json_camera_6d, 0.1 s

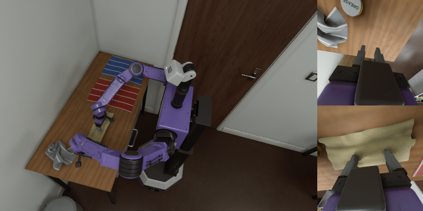R -399 134 1329, -14 56 82, 21 -79 58, 81. L -419 299 1100, -14 56 82, 97 25 0, 30. Base. Camera 1365, 14 -56 -82
{"right": {"position": [-0.399, 0.134, 1.329], "rotation": [-0.967, -0.255, 0.008, 0.213, -0.790, 0.576], "gripper": 0.081}, "left": {"position": [-0.419, 0.299, 1.100], "rotation": [0.205, -0.790, 0.578, 0.969, 0.248, -0.004], "gripper": 0.030}, "base": [0.000, 0.000, 0.000]}

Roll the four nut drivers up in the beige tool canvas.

{"right": {"position": [-0.393, 0.137, 1.330], "rotation": [-0.969, -0.248, 0.003, 0.204, -0.792, 0.576], "gripper": 0.081}, "left": {"position": [-0.420, 0.299, 1.100], "rotation": [0.205, -0.790, 0.578, 0.969, 0.248, -0.004], "gripper": 0.030}, "base": [0.000, 0.000, 0.000]}
